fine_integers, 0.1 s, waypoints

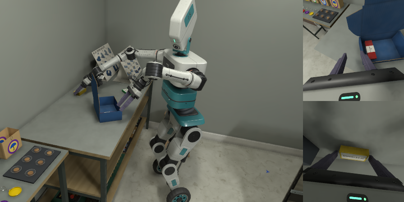R 714 -467 825, 54 -35 -77, 54 84 0, 127. L 464 46 933, 64 5 -77, 9 -100 1, 55. Base. Camera 703 1317 1663, -30 -84 -46, -95 29 9
71354,-46707,82533,6939,23639,-2517,12682,46424,4561,93289,-29279,-1357,-10580,5535,0,0,0

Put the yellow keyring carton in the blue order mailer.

71464,-46785,81977,6814,23748,-2513,12682,46345,4613,93380,-29302,-1353,-10552,5535,0,-3,1
